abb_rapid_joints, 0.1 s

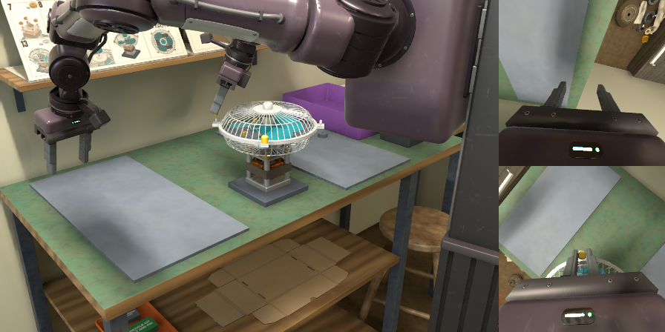R joints 107 32 -110 105 -57 -6 -47, 541 -46 222, 36 22 -91, 51 -86 0, 15. L joints 112 50 -126 85 -57 7 -59, 609 337 198, 29 -2 -96, 9 100 0, 60. Torso joints 778. Base. Camera -218 866 589, 54 -74 -41, -81 -58 -1
T_ROB_R: MoveAbsJ [106.7,31.5,-109.9,105.3,-56.9,-6.3,-47.2], vmax, fine, tool0;
T_ROB_R: g_MoveTo 14.8;
T_ROB_L: MoveAbsJ [112.5,50.4,-126.1,85.0,-57.5,6.9,-59.4], vmax, fine, tool0;
T_ROB_L: g_MoveTo 59.9;
Set_torso [777.5];
Set_base [0.0,0.0,0.0];

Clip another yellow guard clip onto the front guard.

T_ROB_R: MoveAbsJ [106.0,31.5,-110.2,105.2,-56.3,-7.0,-47.5], vmax, fine, tool0;
T_ROB_R: g_MoveTo 0.0;
